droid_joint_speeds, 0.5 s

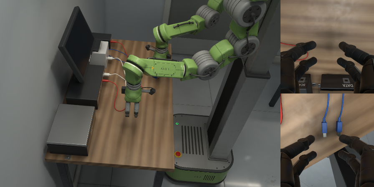R joints -42 -26 59 68 49 -137 -149, 329 7 72, -7 -12 -99, -47 -87 14, 46, tips 19 -31 147, 18 31 146, -18 31 147, -18 -31 147. L joints 19 -17 58 65 50 -134 -59, 452 329 112, 0 0 -100, -1 100 0, 42, tips 18 29 147, 18 -29 147, -18 -29 146, -18 29 146. Torso joints 793. Base. Camera 419 1145 1086, 0 -69 -73, -100 -7 6

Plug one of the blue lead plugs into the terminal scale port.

[0.01, 0.10, -0.22, -0.02, -0.16, 0.24, -0.16, 0.86, 0.000, 0.025, -0.003, 0.000, -0.026, -0.004, 0.000, -0.027, -0.004, 0.000, 0.027, -0.004, 0.00, 0.00, 0.00, 0.00, 0.00, 0.00, 0.00, 0.66, 0.000, 0.000, 0.000, 0.000, 0.000, 0.000, 0.000, 0.000, 0.000, 0.000, 0.000, 0.000, 0.000, 0.000, 0.000, 0.000]
